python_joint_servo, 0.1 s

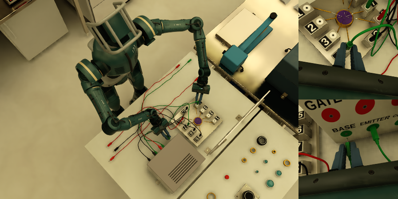R joints 85 19 -124 96 23 -61 -67, 557 -76 55, 75 1 -66, 0 -100 -1, 12. L joints 76 60 -101 93 107 -29 -37, 534 230 88, 39 -54 -74, -81 -59 0, 12. Torso joints 491. Base. Camera 786 -447 1783, -27 25 -93, 69 72 -1
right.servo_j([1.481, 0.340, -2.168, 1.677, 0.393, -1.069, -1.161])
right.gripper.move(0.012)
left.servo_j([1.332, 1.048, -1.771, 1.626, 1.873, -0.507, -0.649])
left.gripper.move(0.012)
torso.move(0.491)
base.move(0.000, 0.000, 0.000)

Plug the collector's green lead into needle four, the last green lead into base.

right.servo_j([1.480, 0.334, -2.165, 1.649, 0.403, -1.050, -1.174])
right.gripper.move(0.000)
left.servo_j([1.317, 1.039, -1.769, 1.613, 1.877, -0.501, -0.660])
left.gripper.move(0.000)
